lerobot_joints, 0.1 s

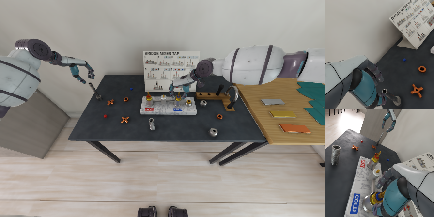R joints 120 45 -114 100 103 -34 -22, 722 -95 893, 0 -1 -100, 38 93 -1, 44, tips 21 26 153, 33 91 154, 9 90 154. L joints 65 59 -24 88 71 -71 -10, 785 502 976, 0 0 -100, -93 36 0, 34, tips 21 -31 153, 34 -85 155, 9 -85 154. Torso joints 457. Base. Head 1 52. Camera 204 1 1408, 62 1 -78, 2 -100 0
{"right_j1.pos": 119.8, "right_j2.pos": 44.7, "right_j3.pos": -113.6, "right_j4.pos": 100.0, "right_j5.pos": 103.2, "right_j6.pos": -34.1, "right_j7.pos": -22.1, "right_grip.pos": 37, "right_thumb_x.pos": 20.9, "right_thumb_y.pos": 25.6, "right_thumb_z.pos": 153.1, "right_index_x.pos": 33.4, "right_index_y.pos": 90.6, "right_index_z.pos": 154.3, "right_middle_x.pos": 9.5, "right_middle_y.pos": 90.4, "right_middle_z.pos": 154.0, "left_j1.pos": 65.3, "left_j2.pos": 58.5, "left_j3.pos": -24.0, "left_j4.pos": 87.8, "left_j5.pos": 70.8, "left_j6.pos": -71.2, "left_j7.pos": -10.4, "left_grip.pos": 29, "left_thumb_x.pos": 21.4, "left_thumb_y.pos": -30.9, "left_thumb_z.pos": 153.1, "left_index_x.pos": 33.6, "left_index_y.pos": -85.3, "left_index_z.pos": 154.5, "left_middle_x.pos": 8.7, "left_middle_y.pos": -85.3, "left_middle_z.pos": 154.2, "t1.pos": 457.0, "forward.pos": 0.0, "left.pos": 0.0, "turn_left.pos": 0.0, "pan.pos": 1.0, "tilt.pos": 51.6}

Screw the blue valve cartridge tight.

{"right_j1.pos": 112.1, "right_j2.pos": 44.6, "right_j3.pos": -102.5, "right_j4.pos": 95.3, "right_j5.pos": 110.2, "right_j6.pos": -45.2, "right_j7.pos": -41.3, "right_grip.pos": 35, "right_thumb_x.pos": 20.9, "right_thumb_y.pos": 28.6, "right_thumb_z.pos": 153.1, "right_index_x.pos": 33.4, "right_index_y.pos": 88.6, "right_index_z.pos": 154.3, "right_middle_x.pos": 9.5, "right_middle_y.pos": 88.4, "right_middle_z.pos": 154.0, "left_j1.pos": 65.5, "left_j2.pos": 58.5, "left_j3.pos": -24.0, "left_j4.pos": 87.8, "left_j5.pos": 70.8, "left_j6.pos": -71.3, "left_j7.pos": -10.5, "left_grip.pos": 29, "left_thumb_x.pos": 21.7, "left_thumb_y.pos": -31.2, "left_thumb_z.pos": 153.2, "left_index_x.pos": 33.4, "left_index_y.pos": -84.7, "left_index_z.pos": 154.5, "left_middle_x.pos": 8.7, "left_middle_y.pos": -84.7, "left_middle_z.pos": 154.4, "t1.pos": 455.4, "forward.pos": 0.0, "left.pos": -0.1, "turn_left.pos": 0.0, "pan.pos": 0.9, "tilt.pos": 51.6}
